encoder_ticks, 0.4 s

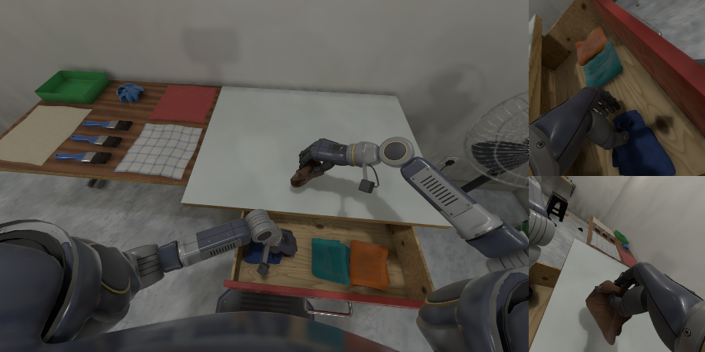R joints 64 61 -91 99 103 -48 -51, 465 -96 932, 13 35 -93, 32 87 37, 3, tips 19 40 123, 22 59 126, 4 58 126, -12 53 122, -27 54 109. L joints 46 21 -110 92 31 -63 -30, 262 -30 689, 0 23 -97, 0 97 23, 46, tips 15 -16 124, 21 -77 125, 4 -77 125, -13 -78 122, -27 -79 110. Torso joints 584. Base. Head 5 57. Camera 103 5 1432, 54 5 -84, 9 -100 0
2775,2741,1007,3169,3220,1501,1462,3,19,40,123,22,59,126,4,58,126,-12,53,122,-27,54,109,2572,2286,798,3090,2405,1327,1704,46,15,-16,124,21,-77,125,4,-77,125,-13,-78,122,-27,-79,110,584,0,0,2048,2104,2696

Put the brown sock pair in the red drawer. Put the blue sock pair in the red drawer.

2775,2741,1007,3169,3220,1501,1462,0,18,61,114,20,45,120,5,51,122,-13,53,122,-27,54,109,2627,2324,796,3237,2454,1244,1723,46,15,-16,124,21,-77,125,4,-77,125,-13,-78,122,-27,-79,109,584,0,0,2048,2104,2696
